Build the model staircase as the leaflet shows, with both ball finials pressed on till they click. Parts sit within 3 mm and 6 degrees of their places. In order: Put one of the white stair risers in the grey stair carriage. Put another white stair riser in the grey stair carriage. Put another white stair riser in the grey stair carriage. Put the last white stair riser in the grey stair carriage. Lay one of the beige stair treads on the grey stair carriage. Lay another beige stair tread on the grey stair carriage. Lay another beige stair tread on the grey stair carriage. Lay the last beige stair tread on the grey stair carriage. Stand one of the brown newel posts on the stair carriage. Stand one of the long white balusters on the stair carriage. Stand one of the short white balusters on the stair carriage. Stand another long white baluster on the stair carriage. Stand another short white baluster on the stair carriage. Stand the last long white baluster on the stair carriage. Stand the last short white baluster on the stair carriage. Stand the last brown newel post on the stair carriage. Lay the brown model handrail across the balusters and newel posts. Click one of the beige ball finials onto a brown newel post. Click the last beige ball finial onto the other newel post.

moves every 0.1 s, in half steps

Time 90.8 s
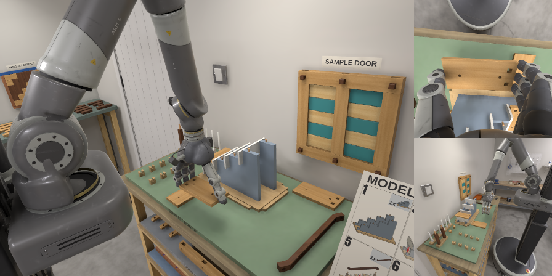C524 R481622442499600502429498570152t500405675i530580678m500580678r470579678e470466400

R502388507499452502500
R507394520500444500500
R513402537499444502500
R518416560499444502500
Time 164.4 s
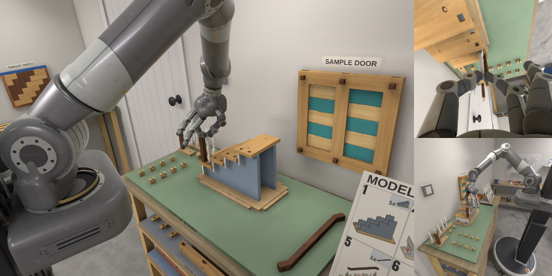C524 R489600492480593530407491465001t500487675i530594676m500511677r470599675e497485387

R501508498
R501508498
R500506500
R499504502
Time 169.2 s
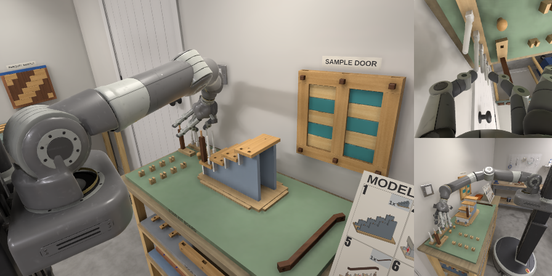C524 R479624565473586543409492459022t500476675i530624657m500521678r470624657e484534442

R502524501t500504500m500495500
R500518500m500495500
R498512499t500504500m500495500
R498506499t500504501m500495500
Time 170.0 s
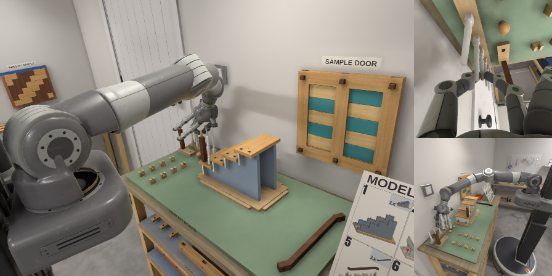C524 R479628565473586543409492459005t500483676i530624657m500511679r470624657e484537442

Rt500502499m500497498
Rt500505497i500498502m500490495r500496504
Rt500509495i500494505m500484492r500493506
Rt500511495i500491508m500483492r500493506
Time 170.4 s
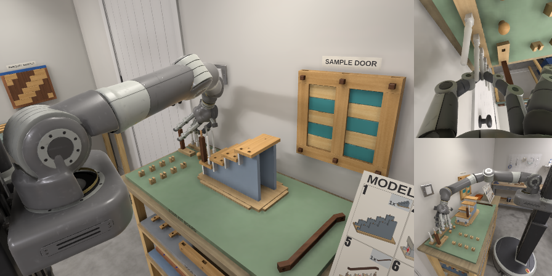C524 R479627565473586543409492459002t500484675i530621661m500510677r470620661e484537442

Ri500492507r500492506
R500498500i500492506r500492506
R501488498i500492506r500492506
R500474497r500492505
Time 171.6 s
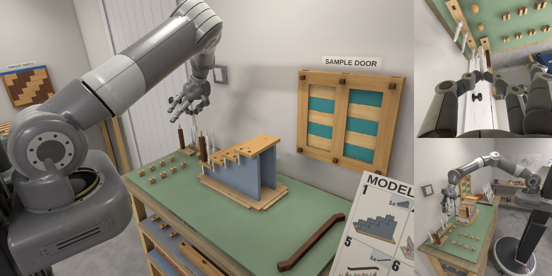C524 R474593544474586544408493461002t500485675i530603673m500510677r470596676e492505422

R526428410499502502500i500496502r500498501
R531430411
R532430409499500502500
R533430408499500502500i500498501
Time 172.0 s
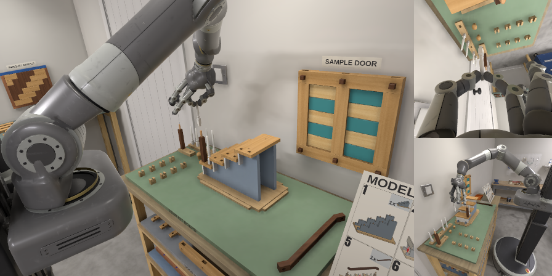C524 R481578524475586545408493462002t500485675i530599675m500510677r470595676e496490401

R533430408
R534432410499502502500
R533436408
R533442408
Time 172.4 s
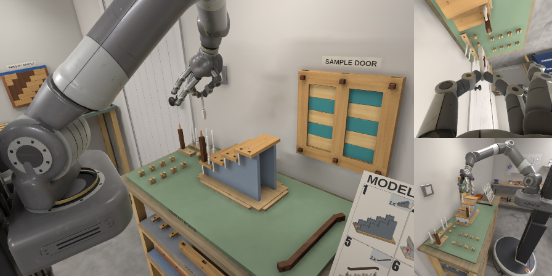C524 R488563503476586545407493463002t500485675i530598675m500510677r470595677e494479380

R532464412499500502500
R528496421
R523534438499500502500
R516566457
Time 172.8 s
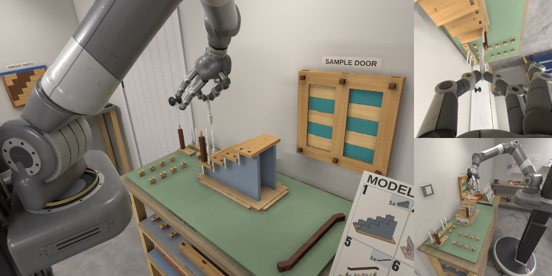C524 R494566487476586545407492464002t500485675i530598675m500510677r470595677e493476364

R511594475499500502500
R504606491
R501596498
R501578498500502500500
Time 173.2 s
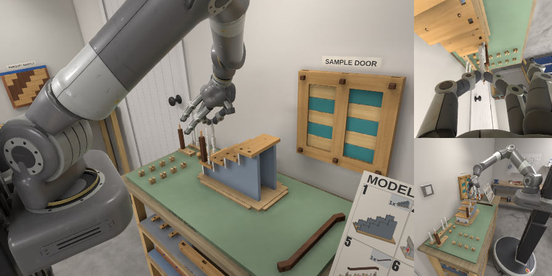C524 R495587485475586545407491464002t500485675i530598675m500510677r470595677e499485365

R500554497
R498534499
R500518500
R500510500
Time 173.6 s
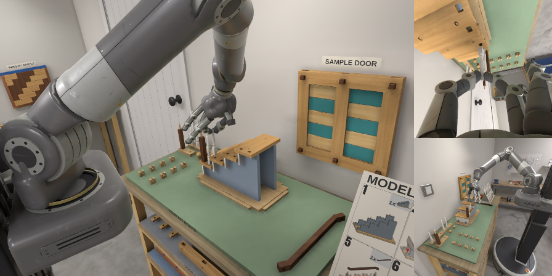C524 R495594485475586545407491465002t500485675i530598675m500510677r470595677e502488367

hold
R501502498
hold
R500500500
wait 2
R498502499
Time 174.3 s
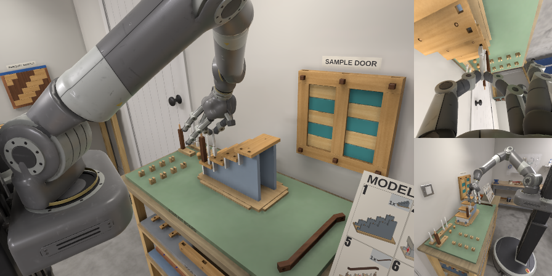C524 R495595485475586545407492465002t500485675i530598675m500510677r470595677e502488368

R498506499500498497500
R497508500
R499506502501498498500
R500506500
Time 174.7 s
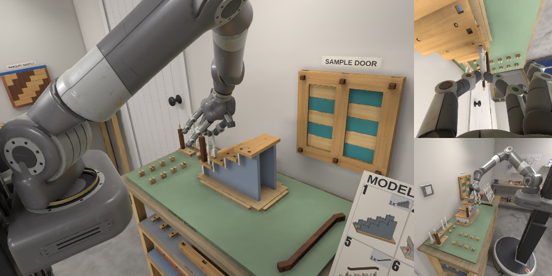C524 R494596485476586545407493463002t500485675i530598675m500510677r470595677e502488368

R501506498
R500506500
R499506502
R500506500
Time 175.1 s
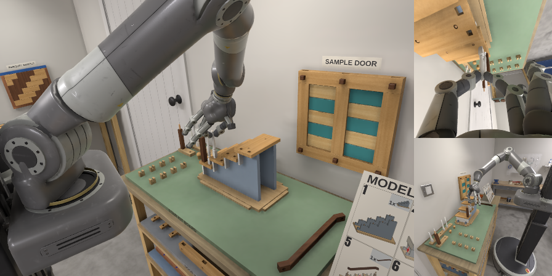C524 R494598485476586545407493463002t500485675i530598675m500510677r470595677e503489369

R500504500
R500506500
R500510500
R500508500
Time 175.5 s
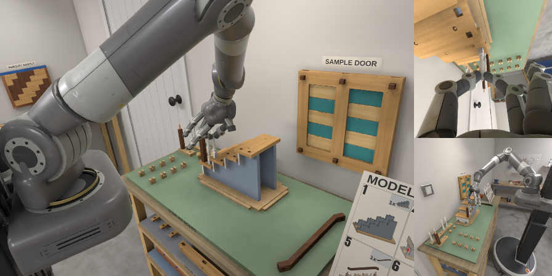C524 R494600485476586545407493463002t500485675i530598675m500510677r470595677e503490369

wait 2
Rt500505498i500499500m500492497
R500500500t500501500i500499500m500499500
Rt500498500i500501500m500501500
R500496500t500497500i500501500m500502500
R500482500t500496500m500503500
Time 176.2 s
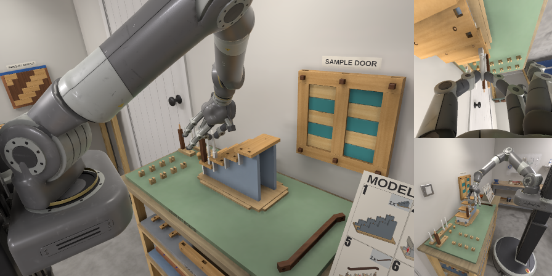C524 R494599485476586545407493463006t500483675i530599675m500512678r470595677e503490369

R500466500t500492500i500507496m500510500r500508496
R498444509497504500500t500491500i500514491m500512500r500517491
R497434520496508499500t500493500i500515490m500510500r500521487
R498450543494510501500i500515489r500519487
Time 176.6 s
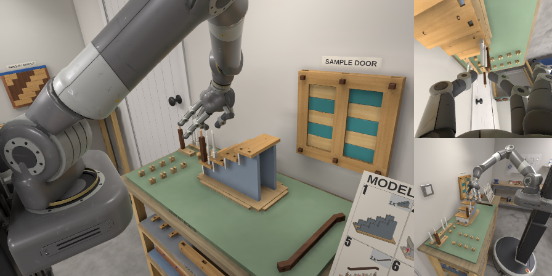C524 R494588487478587544406493466025t500475676i530610668m500522678r470610669e499484369

R497478565494512501500i500513490r500513490
R498508588493516500500i500510493m500501500r500508493
R495528601491518498500i500506495r500504496
R494538610491522498500r500503497
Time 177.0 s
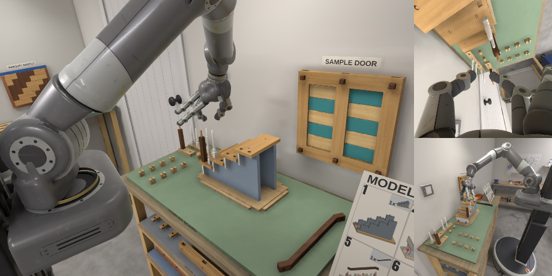C524 R494588505482589541403490478028t500473676i530623658m500524678r470621660e496484388

R496542614493524500500i500501499r500503497
R497542615493522500500i500501499r500503497
R496542614492522497500r500503497
R495542611494524495500r500503497
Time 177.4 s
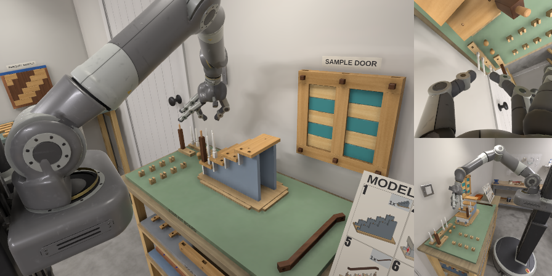C524 R493598530488592537401489495029t500473676i530624657m500525678r470619662e491494415

R495544605495522496500r500503497
R496550579497518498500
R500558550497514498500r500503497
R502552524500508497500r500503497
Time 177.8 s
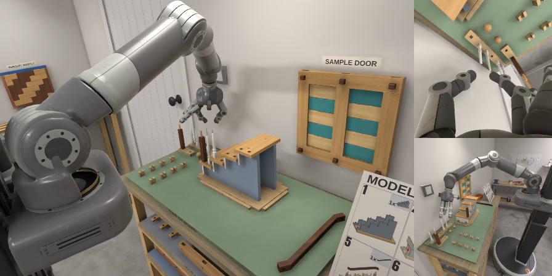C524 R492609548494594534401490510029t500473676i530624657m500525678r470617663e483507434

R501540506
R504524498501502498500r500505496
R501512498
R500506500r500505496
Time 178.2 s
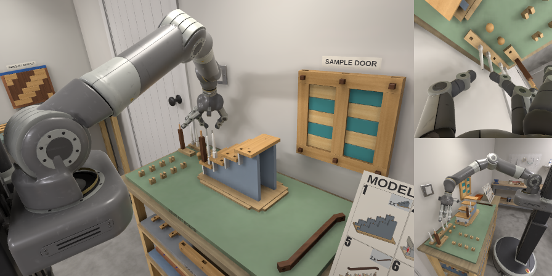C524 R492615549496594535401491512029t500473676i530624657m500525678r470619662e483510436

R500504500r500505496
R501502498r500504496
hold
Rr500504496
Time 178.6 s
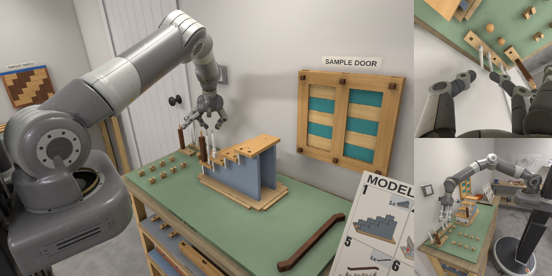C524 R492615549496594535401491512029t500473676i530624657m500525678r470621661e483510436

hold
Rt500503500m500497500r500504496
R500510500t500504500m500495500
R500520500t500504500
R500526500t500504500m500495500
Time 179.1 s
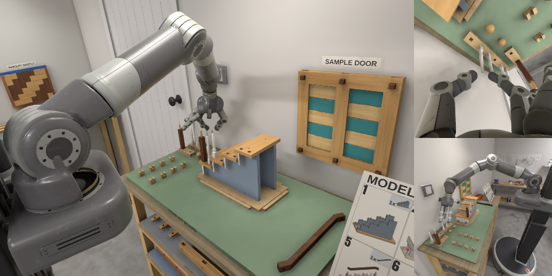C524 R492618549496594535401491512022t500476675i530624657m500521678r470620661e483512436

R500524500t500504500m500495500
R500518500t500504500m500495500
R500512500t500504500m500495500
R500508500t500504500m500495500
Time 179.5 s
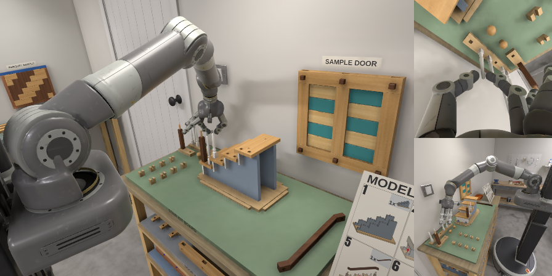C524 R492622550496594535401491512012t500480675i530624657m500515678r470620661e483514437

Rt500504500m500495500
Rt500504500m500495500
Rt500504500m500495500
Rt500501500m500497499
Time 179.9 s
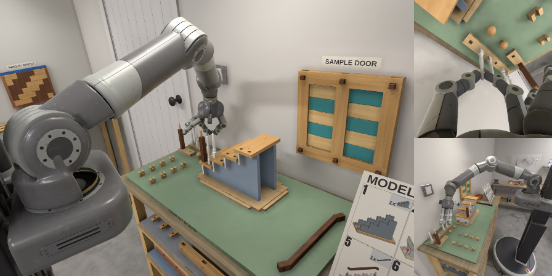C524 R492622550496594535401491512005t500484676i530624657m500511679r470620661e483514437

Rt500505498i500496504m500490495r500502498
Rt500509496i500493506m500484492r500498502
Rt500510495i500493506m500484492r500494504
Rt500511495i500492506m500483492r500493505
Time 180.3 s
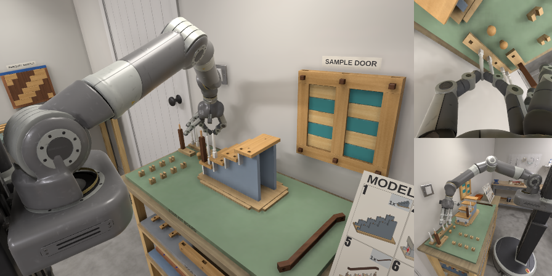C524 R492622550496594535401491512002t500484675i530618662m500510677r470615665e483514437

Ri500492506r500493505
Ri500492506r500492505
R500488500i500492505r500492505
R498474499500502500500i500492505r500493504
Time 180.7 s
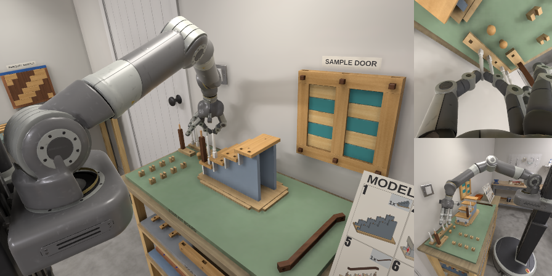C524 R492621550496594535401491512002t500485675i530608669m500510677r470606671e483514437

R500454493499508502500i500492505r500493504
R501438486496518502500i500492505r500494503
R498424462493530502500e484426471
R496416435490542503500r500496502
